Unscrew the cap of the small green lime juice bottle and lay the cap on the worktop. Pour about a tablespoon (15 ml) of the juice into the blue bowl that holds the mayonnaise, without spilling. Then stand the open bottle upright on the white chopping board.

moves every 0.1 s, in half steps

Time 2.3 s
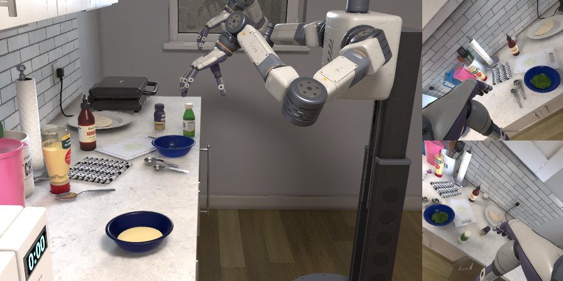C519 R505561707500600500400500499096t515488623i521606624m504606625r487607622l472604602e560555773 L496581599500600500600500502096t515512623i521394624m504394625r487393622l472396602e559572537

hold
Rm500498500
Ri498500500m500481499r500489501l500498501
Ri496500500m500456485r500458494l502476507
Ri495500500m502445462r502437467l506446496
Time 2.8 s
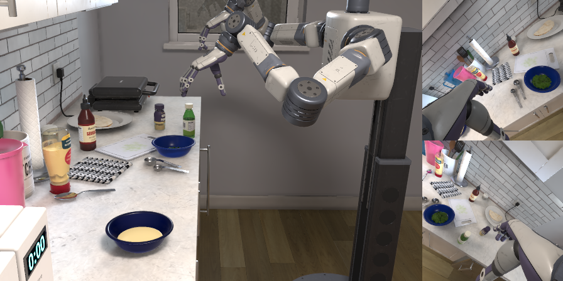C519 R505561707500600500400500499085t515488623i518605624m504571617r487576620l473588608e560555773 L496581599500600500600500502096t515512623i521394624m504394625r487393622l472396602e559572537

Rm502460457r503450448l507439468
Ri498500500m502483470l505462455
Rm501496487l501489465
Rm500499494l500501487
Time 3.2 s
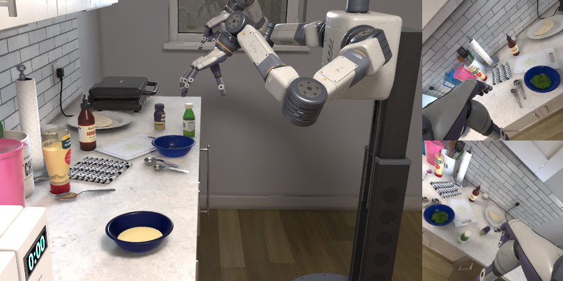C519 R505561707500600500400500499071t515488623i515605624m506544578r490539571l478538564e560555773 L496581599500600500600500502096t515512623i521394624m504394625r487393622l472396602e559572537

Rt500501500i500499500m500500495r500501495l500502494 Lt500499500i500501500m500501500r500501500l500501500
R497504499500514500500t500512501i500489501e497488499 L501504511505498502500t500489501i500511501m500512500r500512500l500509504
R495510498500536500500t500515501i500487501e487476493 L501508527511496503500t500487503i500508502m500506500r500508500l500505503
R491522496500566500500t500515501i500485501e474450480 L501514545519492506500t500493501i500506501m500504500r500504500l500501501
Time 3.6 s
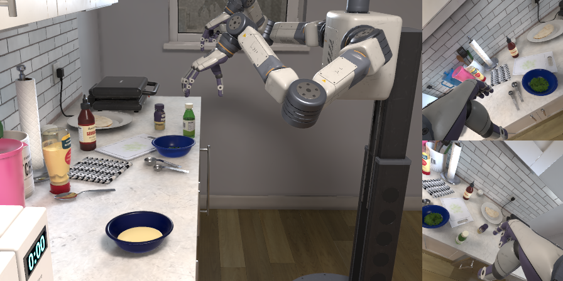C519 R504563707500600500401500516053t515501624i516593625m506544574r490540566l479539560e559553772 L496582603498600505600502504085t515502625i521403626m504402625r487402622l472401605e559573537

R486534494499596498500t500506500i500497500e459426465 L502520555525490509500t500495501i500503500m500501500r500503500l501503502e499518512
R479542491500612500500t500512500i500486500m500500499r500500498l500500499e450410447 L502522564529488512500t501481500i500511501m500506500e502538521
R477552492502614499500t500505500i500495500m500500501r500500499e449402434 L504526568529488512500t500500499i500501499m500504500
R473558492502614499500t501516499i501485499m500500499r500500499e451402420 L503526575531488511500t500491500i500504500m500504500l500501500
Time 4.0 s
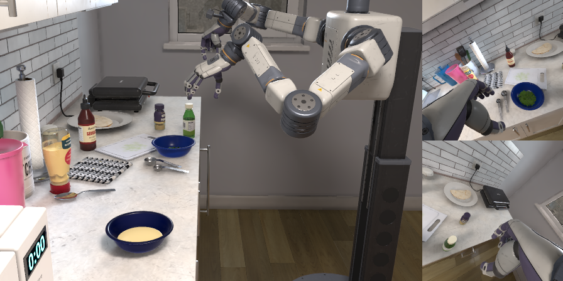C519 R500572705501600500440501580037t515511624i516582625m506544574r490540565l478540559e550536762 L496586617489596524599508513071t515493625i521409626m504406625r488405622l473405607e559581542

R469566494502618499500t500499500i500502500m500500501r500500501l501500500e450424409 L503524578533486512500t499510499i500496499m500500499
R469572494503620501500i499504500e449456403 L505528581536486513500m500499500
R470574491503620501500e452468396 L505528581534486514500m500499500l500501501
R471572488501622502500e458494407 L505530581533486512500
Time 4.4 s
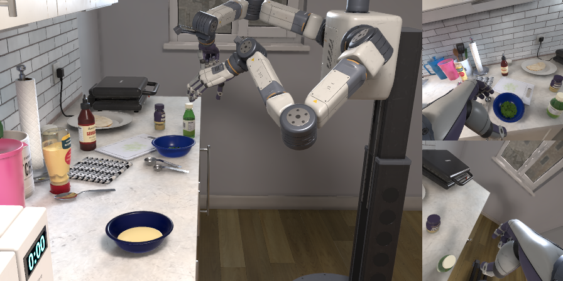C519 R494587703500600501522499598039t515510624i515584625m506544575r490540566l479540559e540524742 L497591635477586545596512525079t515500625i521407625m504405625r488405622l472405607e560593550

R470568486499622503500e461536426 L505528581533486512500i500499500l500501500
R476566488498622501500e464564444 L505530581534486514500l500499500
R478560489500620500500 L504530584534486514500
R483552489500620500500 L504530584534486514500
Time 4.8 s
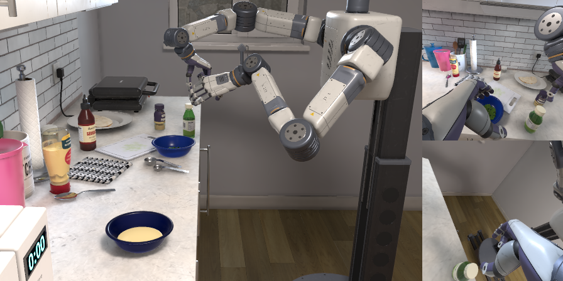C519 R489600700500600501589499546039t515510624i515584625m506544575r490540566l479540559e533534729 L497597652465570562592513538080t515500625i521406625m504405625r488405622l472405607e564606563

R489540488498620501500 L505530583534486514500
R490526489499620503500 L502534580534486514500
R488514490501620502500 L496540579533486512500e544548570
R486504491500620500500 L488546572531488511500e541538564
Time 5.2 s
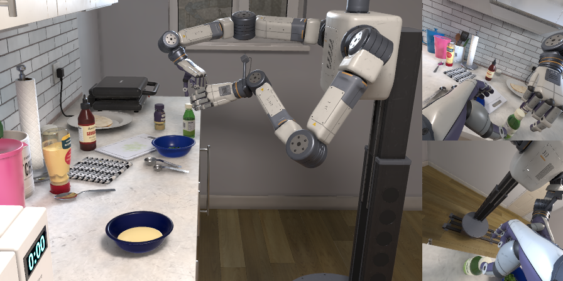C519 R487605698500600501593500463039t515510624i515584625m506544575r490540566l479540559e533543733 L496603669453550572586510550080t515500625i521406625m504405625r488405622l472404607e572618578

R484500491498622501500 L483552566528490510500e540534563
R482498491498622501500 L480554556523490510500e535528558
R482496491499622503500e550478594 L479550545520492508500
R483496493499620503500 L478544536516494505500
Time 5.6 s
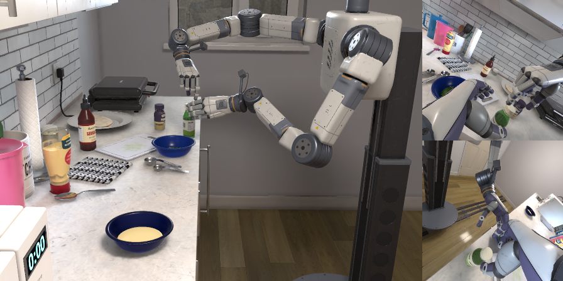C519 R483605696501600501531501405039t515510624i515584625m506544575r490540566l479540559e540541750 L491613681446535576583507556080t515500625i521406625m504405625r488405622l472404607e579623590

R486498494499620503500 L480536526512494505500
R488498495499610503500 L485528519509496504500
R491496496497584504500
R495496496497554504500 L498504501
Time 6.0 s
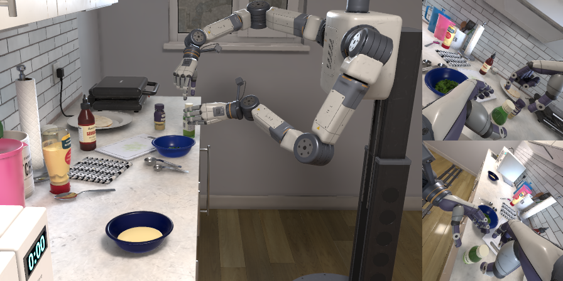C519 R480605695500600500463500407039t515510624i515584625m506544575r490540566l479540559e550534762 L488618684443530577581506558080t515500625i521406625m504405625r488405622l472404607e582624596

hold
R500500500500506500500
hold
hold
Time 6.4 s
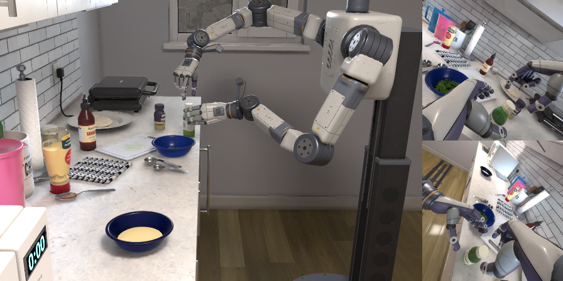C519 R480605695500600500457500410039t515510624i515584625m506544575r490540566l479540559e551532763 L488618684443530577581506558080t515500625i521406625m504405625r488405622l472404607e582624596

hold
hold
L499498498500498500500
hold
R500500500
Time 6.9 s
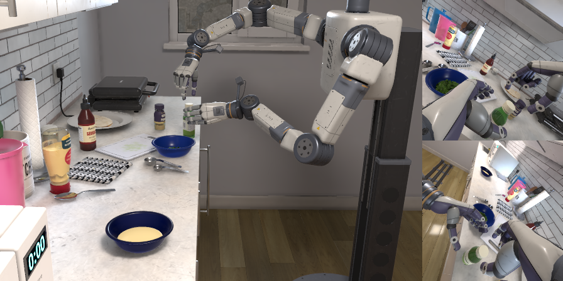C519 R480605695500600500457500410039t515510624i515584625m506544575r490540566l479540559e551532763 L488618684443530576581506559080t515500625i521406625m504405625r488405622l472404607e582624596

hold
hold
R501514497t500511500i500489500 L491516509t500496500i500505500m500505500r500505500l500502501
R501530497t500506500i501495500m500500499 L483532523
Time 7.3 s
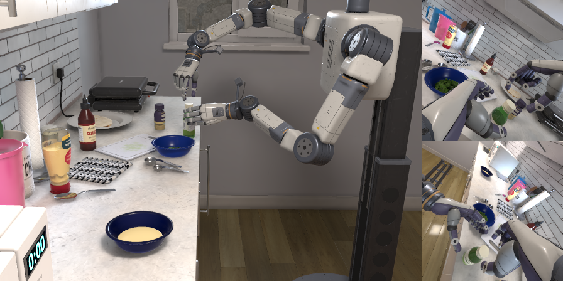C519 R480607694500600500457500410031t515515625i515579625m506544575r490540566l479540559e551532763 L487620685443530576581506559075t515498625i521408625m504408625r488408622l472405607e582624597

R500540500t501518498i502483498m500500497r500500498l500500498 L477544533i500505500m500505500r500505500l500503501e482492525
R498536501t500503500i500495500m500500499r499500500l500499500 L475546534t500497500i500505500m500505500r500505500l500504502e465484516
R500526500t499502500m500500501 L476542528t500497500i500505500m500505500r500505500e460480510
R501516497t500507499i500492499m500500501r500501500 L483530523t500497500i500505500m500505500r500505500l500507501e463480508
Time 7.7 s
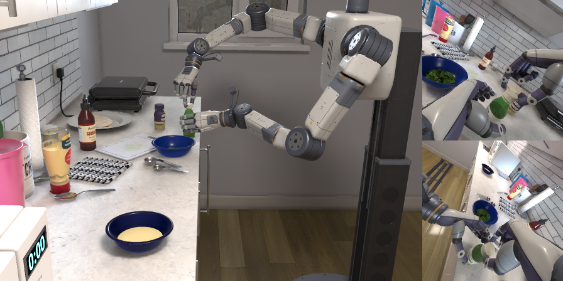C519 R480613694500600500457500410021t515521624i515572625m506543574r490540566l479539559e550536762 L482629692442530576581506559065t515495625i521415625m504414625r488414622l472411609e576622601

R502506499t502522494i503478494m500500497r500500497l500501498 L490520515t500497500i500505500m500505500r500505500l500504500e472484503
Rt500498500i500502500m500500501r500500501l500500501 L495512507t500497500i500505500m500505500r500505500l500502499e482488500
Ri499506501r500500501l500500501 L497506504t500497500i500505500m500505500r500505500
Rt499494501i498507501m500500502 Lt500496500i500505500m500505500r500505500
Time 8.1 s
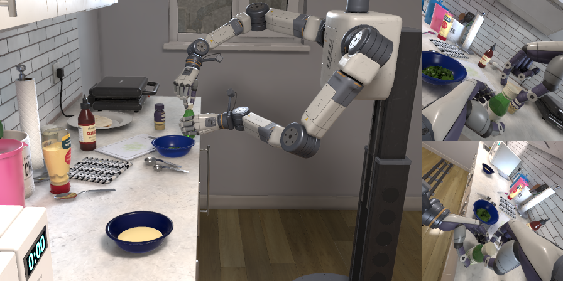C519 R480614694500600500457500410020t515522624i515571625m506543574r490540566l478539560e549536762 L481631693442530576581506559056t515491625i521421625m504420625r488420622l473415609e572619602

Rt500497501 Lt500496500i500505500m500505500r500505500l500503500
Rt500499500i500501500 Lt500496500i500505500m500505500r500505500l500506500
Rt500501500i500499500 Lt500496500i500505500m500505500r500505500
Lt500495500i500505500m500505500r500505500l500504500
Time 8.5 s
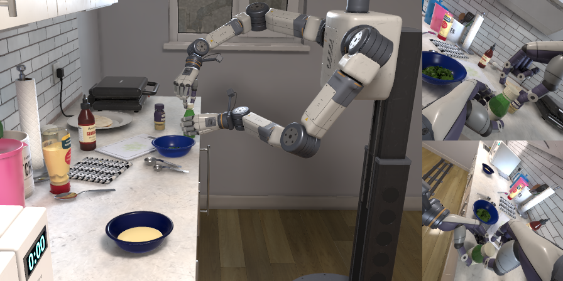C519 R480614694500600500457500410022t515521624i515573626m506543574r490540566l478539560e549536762 L481631693443530576581506559045t515486625i521427626m504427625r488426622l473421609e572619602

Lt500495500i500505500m500505500r500505500l500505500
Lt500499500i500501500m499500500r500506500l500506500
Lt501485498i500508498m500503499l500508500
Lt502469493i500515496m500507498
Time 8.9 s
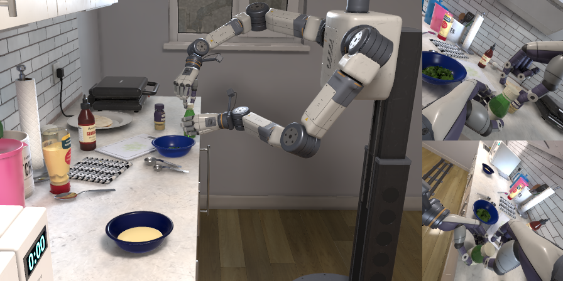C519 R480614694500600500457500410022t515521624i515573626m506543574r490540566l478539560e550536762 L481631693443530576581506559041t515485625i521429625m504428625r488431622l473429609e572619602

Lt504459487i499521494m501510497r500506498
Lt503461487
Lt503460486i499524493m500513496l500504500
hold
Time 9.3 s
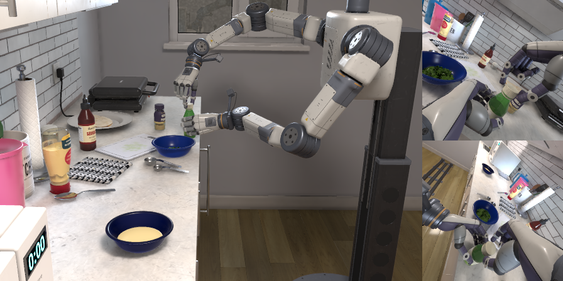C519 R480614694500600500457500410022t515521624i515573626m506543574r490540566l478539560e550536762 L481631693443530576581506559039t516482624i520428626m504429625r487432621l472433609e572619602

Rt500505500i500494500
R502500499 Lt501461486m501513496
R504502500t500505500i500493500
Rt500499500i500493500
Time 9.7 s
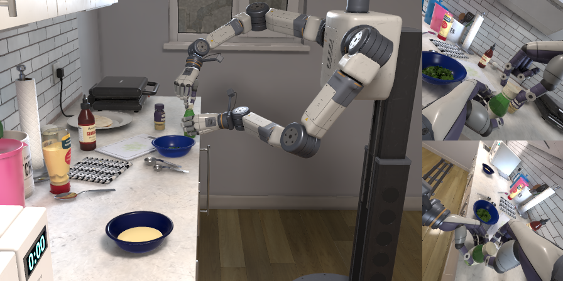C519 R481614694500600500457500410016t515525625i515568626m506543574r490540566l478539560e550536762 L481631693443530576581506559039t516483624i521429626m504429625r487432621l472434609e572619602

R503500501t501513497i502485496m500500499r500500499l501500499
Rt503528490i505473489m500500497r500500497l501500497
Rt505540483i507465482
Rm500500497r500500497l501500497
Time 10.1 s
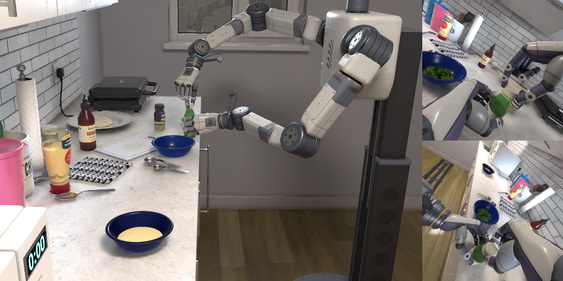C519 R481614694500600500457500410012t515527624i516565625m506543571r490540563l479539557e550536762 L481631693442530576581506559039t515483624i521429626m504429625r487432621l472434609e572619602

Rt504538483i505464482m500500497r500500497l501500497
R500498500501490502500t503532488i505471487m500500497
R500498500500480500500t502524492i503478492m500500497r500500497l500500498
R500500500500476500500t501518495i502483495m500500497l500500498
